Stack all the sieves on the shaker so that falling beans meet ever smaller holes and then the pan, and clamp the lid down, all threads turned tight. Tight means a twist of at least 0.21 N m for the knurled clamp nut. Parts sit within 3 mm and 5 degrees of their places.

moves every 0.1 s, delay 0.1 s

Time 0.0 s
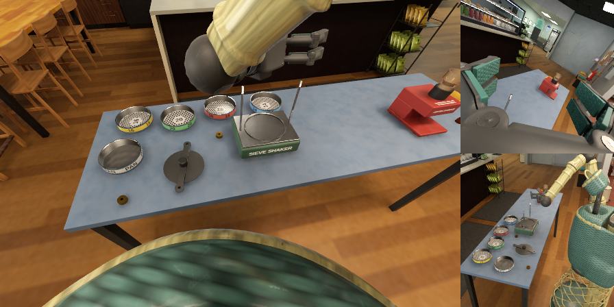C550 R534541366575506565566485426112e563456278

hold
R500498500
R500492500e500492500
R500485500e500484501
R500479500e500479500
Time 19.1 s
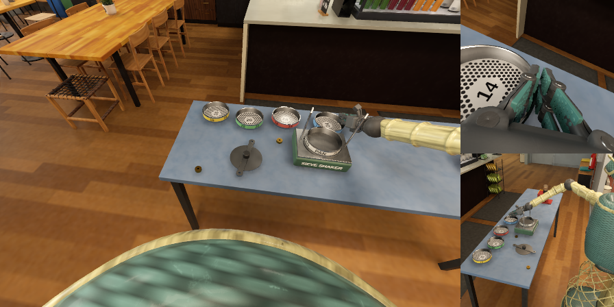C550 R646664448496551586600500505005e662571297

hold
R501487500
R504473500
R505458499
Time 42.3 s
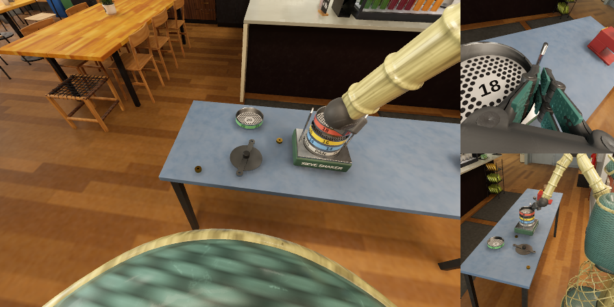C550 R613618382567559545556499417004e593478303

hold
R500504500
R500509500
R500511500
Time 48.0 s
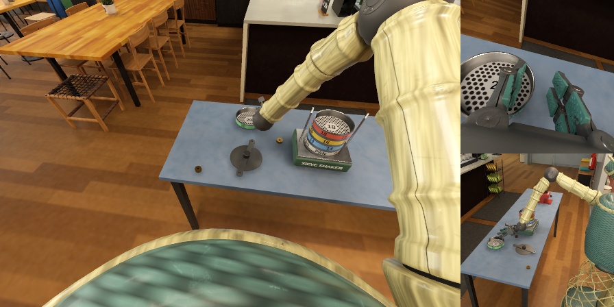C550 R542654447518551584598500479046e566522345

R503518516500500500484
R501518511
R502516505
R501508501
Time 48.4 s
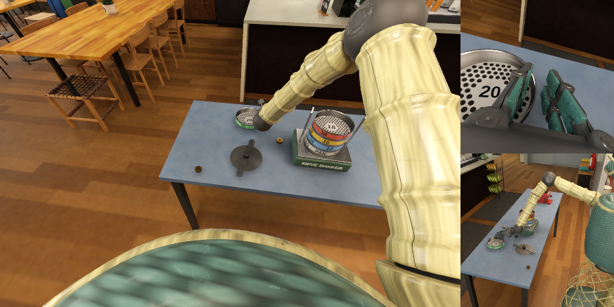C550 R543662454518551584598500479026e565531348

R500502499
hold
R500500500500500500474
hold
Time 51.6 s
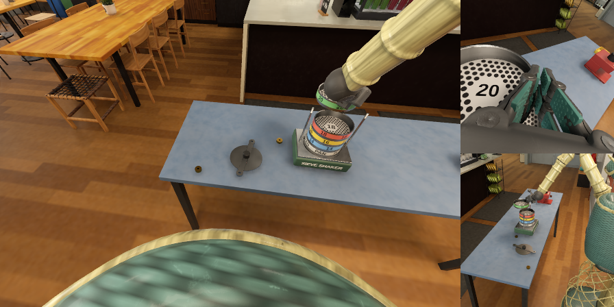C550 R614600394571551549557499418005e581471300

R498526470500502500500e505507507
R497519481e504506508
R498510491e502504505
R499504497e501502502
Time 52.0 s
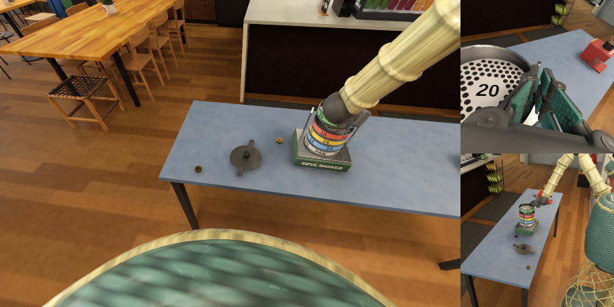C550 R613610383572551547555499416005e583473302

hold
R499499500501500501500
hold
hold
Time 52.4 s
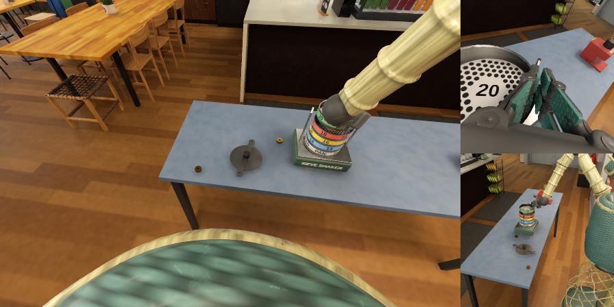C550 R613610383572552547555499416005e583474303

R499504500
R500509500
R500512500
R500510500
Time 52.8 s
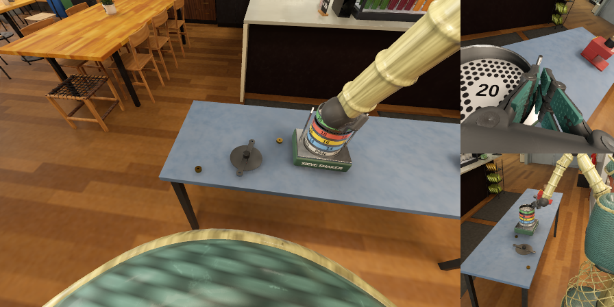C550 R614613383572552547555500416005e584475304

R499505500
R499501499501500500524
hold
hold
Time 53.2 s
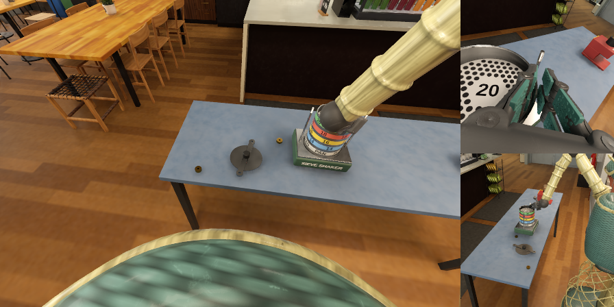C550 R613615383572551547555500416022e584477307

hold
hold
hold
R497488498
R493478497500499500500e492483482
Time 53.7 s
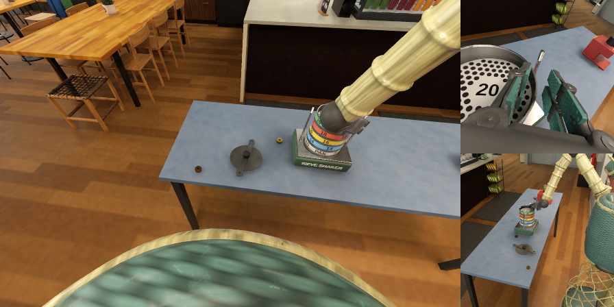C550 R613615383572551547555500416030e584477306

R485475495500496500500e490481478
R476478495499492500500e492482478
R466483496499487501500e495484478
R459487496499484501500e497486480
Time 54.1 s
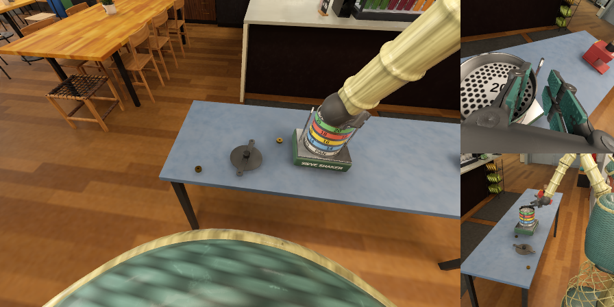C550 R609607381570551550559500419030e581470298

R456493496500482501500e501491485
R455499498500481501500e515498490
R456506499499481501500e526506498
R458513500499481501507e539516506
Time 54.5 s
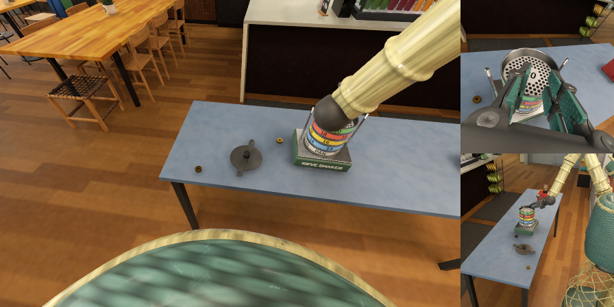C550 R589602380552553567579500438030e583466291

R459519501499481501500e537522514
R459524502499480501511e524523520
R459528503499480501500e516524525
R461530503499481501505e514526527
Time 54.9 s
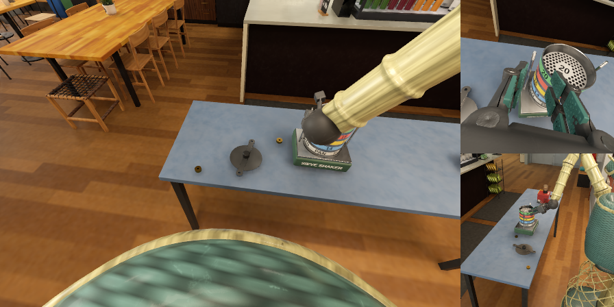C550 R570610380531554578593500463042e594473296

R463530503499481501500e513527527
R465529503499480501505e514528525
R466526503499480501500e514527521
R467524503499481500504
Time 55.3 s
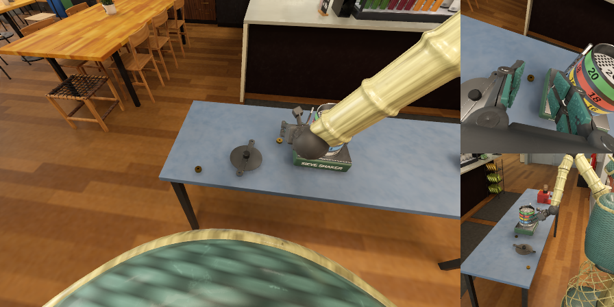C550 R556621381511556582599500487051e598484308

R468524502499481500500
R468524502499480501504e514528518
R469524503499480501500
R469525503499481500500
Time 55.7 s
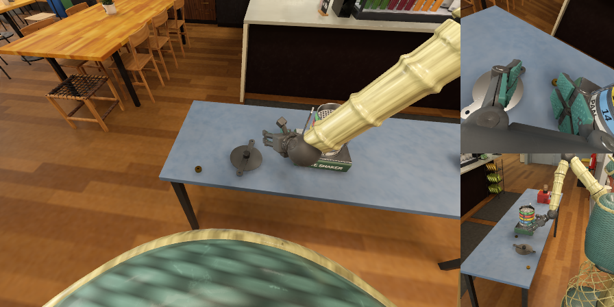C550 R539632383485557581598500519061e603495316

R468527503500481500500
R468529503500482500500e507534521
R474527503499486500500e502529519
R480521503499491501500e500524515
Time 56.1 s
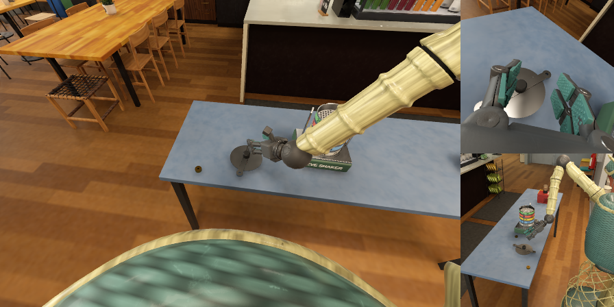C550 R526644384464558573589499545061e606508324

R489512502500495501500
hold
hold
R500500499
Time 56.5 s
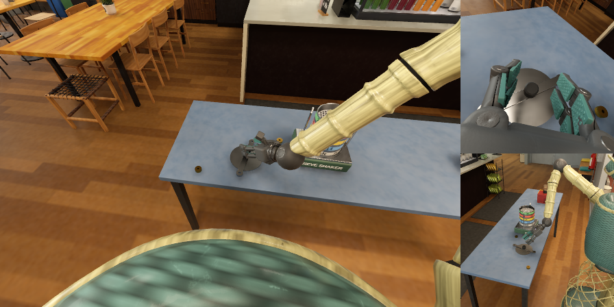C550 R520650385457558569585500553061e606514329

R499501500
R496507505
R493514509500500500495
R492520511
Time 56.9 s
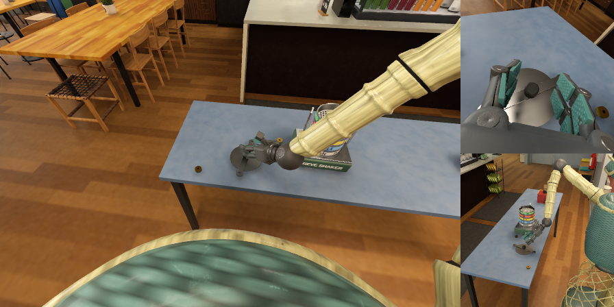C550 R520651386457558569585500553061e605515330

R493522510500500500488
R496521507e492518513
R498517503e493514510
R499510501e498509505
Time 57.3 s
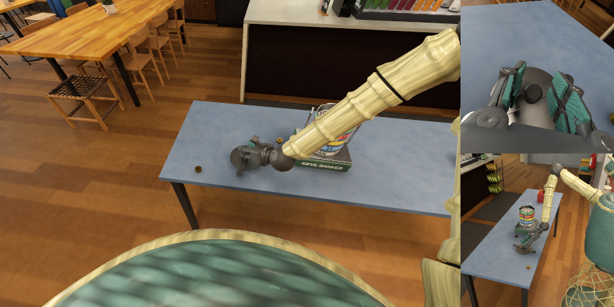C550 R517660390457558569585500553046e602524335

Re500503501
hold
R500499499500500500460
R499500500500500500460
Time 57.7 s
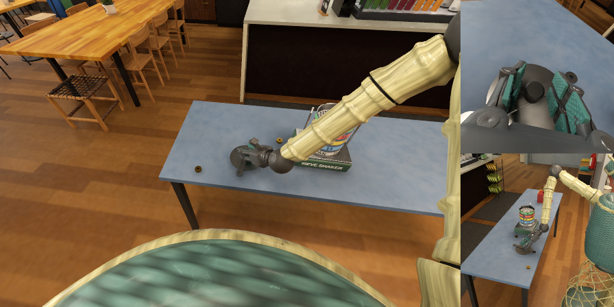C550 R517662390457558569585500553046e602526337

R499500500500500500460
R500500500500500500469
hold
hold
hold
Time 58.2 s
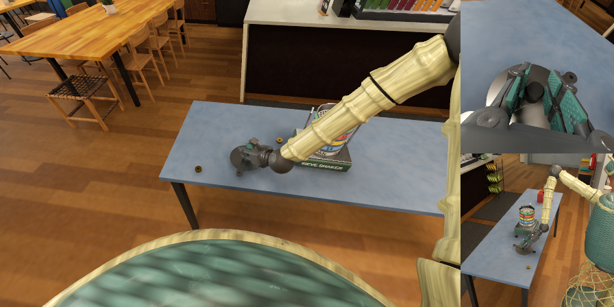C550 R517662390457558569585500553031e602526337

hold
R503488500500501500500
R506474501500503500500
R512460503500506500500
R517452503500509500500e496452475
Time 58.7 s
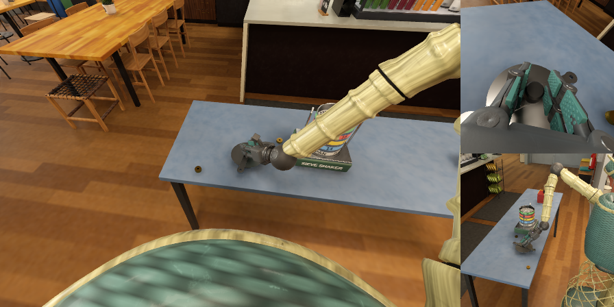C550 R518657390458558570586500551031e603521334

R520448504500511500500e491448471
R521448505500513499500e489449469
R522449506500514500500e487451467
R523450505501514500500e483452465
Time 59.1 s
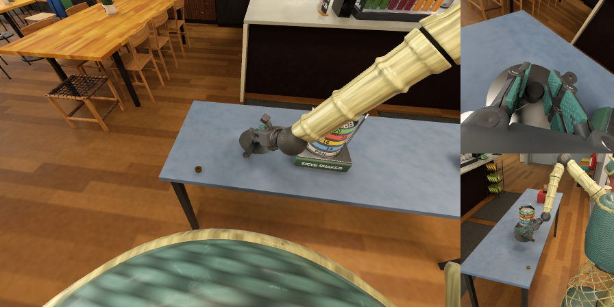C550 R528634392472559576594500534031e600500322

R524450505501514500500e480453463
R524449505500515500500e477454461
R525451504500515500500e473456460
R527451504500515499500
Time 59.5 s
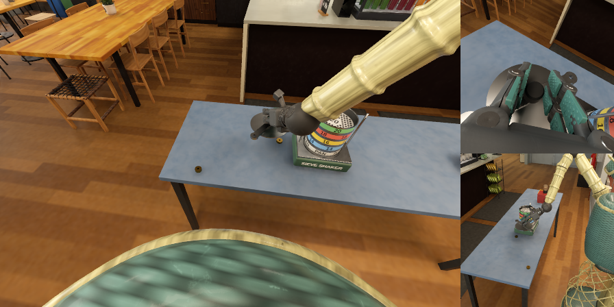C550 R539612394489558580599501513031e593480306

R530453504501516499500e477466460
R534457504501518500500e484473464
R539466503500519500500e479478471
R543475503500519500500e471482479
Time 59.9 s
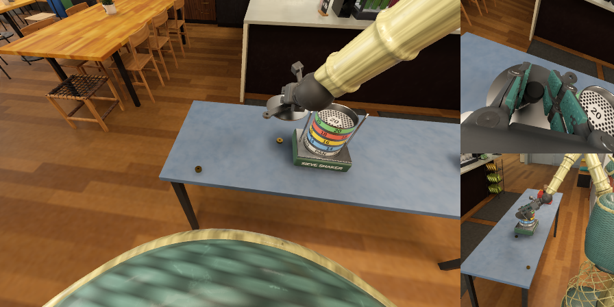C550 R553594396509558581599501489031e583465289

R543485503501519499500e470489490
R543494502501519499500e472495499
R543500501500519499500e473499505
R542503501500519500500e475502510
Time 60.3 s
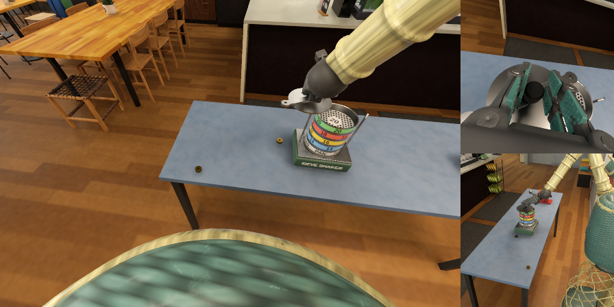C550 R570589397528558577594500465031e573459283

R540506500500520500500
R538507500500520499500
R537508500500519499500
R536511500500518499500
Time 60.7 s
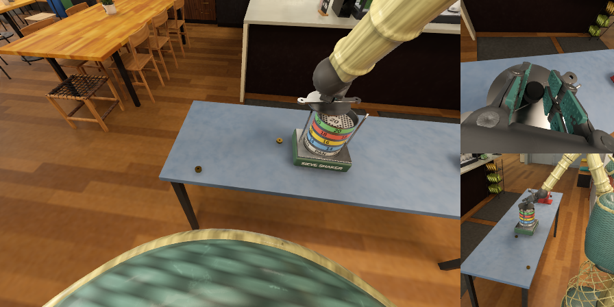C550 R589592396551558563578500437031e563461289

R532512500501513500500e496511519
R524511500501508500500e502510515
R512506499
R503501499
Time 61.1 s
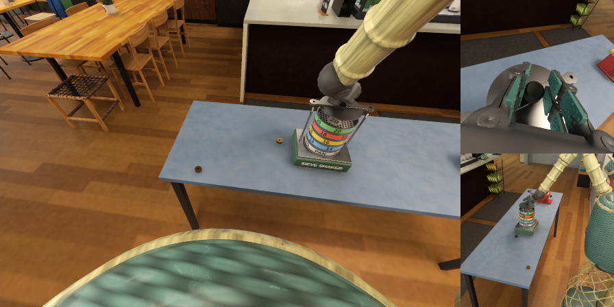C550 R601597396561557554566501425031e562465296

hold
hold
R500504500
R500508499
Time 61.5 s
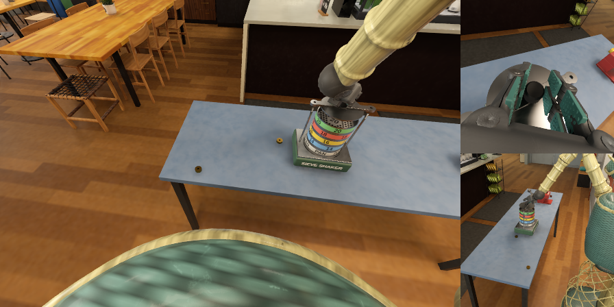C550 R602597397561557554566501425031e562466297

R500509499
R499508499500501500500
R499509499
R499509500
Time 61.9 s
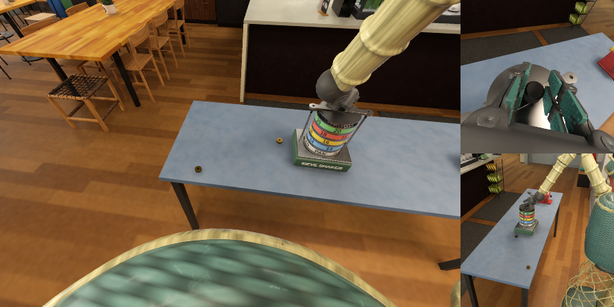C550 R602601396562557554565501424031e563468300

R499510500
R499508500
R499504499
hold
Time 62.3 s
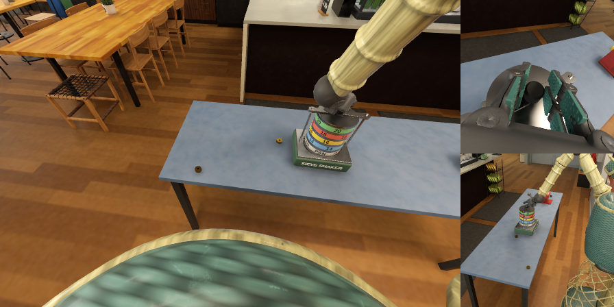C550 R602605397562557554565500424031e564470303

hold
R500503500499500500519
hold
hold
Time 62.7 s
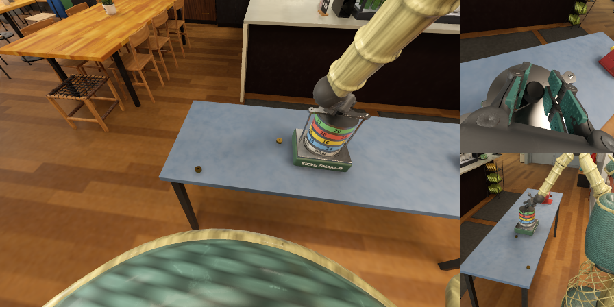C550 R602606397562557554565500424036e565470303

hold
R499497498
R496489497e493493490
R492480495e488488483
